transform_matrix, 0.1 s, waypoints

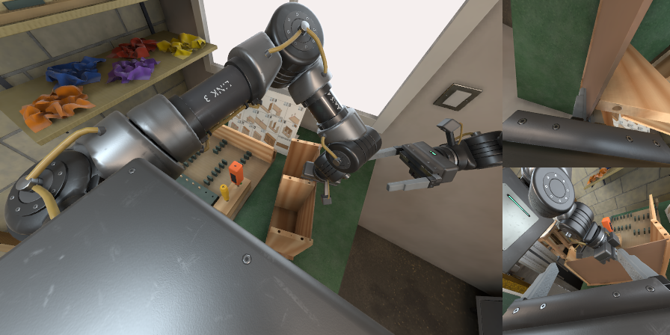R 502 -105 396, -54 77 -34, 84 47 -27, 110. L 503 25 221, 33 10 -94, -29 96 0, 3. Base. Head 34 55. Camera 110 40 761, 47 32 -82, 56 -83 0
right matrix: 0.050 0.841 -0.539 0.502 0.437 0.467 0.769 -0.105 0.898 -0.274 -0.344 0.396; gripper: 0.110
left matrix: -0.901 -0.286 0.327 0.503 -0.269 0.958 0.097 0.025 -0.341 0.000 -0.940 0.221; gripper: 0.003
base: 0.000 0.000 0.000
head: 0.591 0.966

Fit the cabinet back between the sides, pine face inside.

right matrix: 0.055 0.844 -0.534 0.502 0.448 0.457 0.768 -0.105 0.892 -0.281 -0.353 0.396
left matrix: -0.908 -0.276 0.315 0.503 -0.260 0.961 0.093 0.025 -0.328 0.002 -0.945 0.221; gripper: 0.024
base: 0.000 0.000 -0.001
head: 0.583 0.966
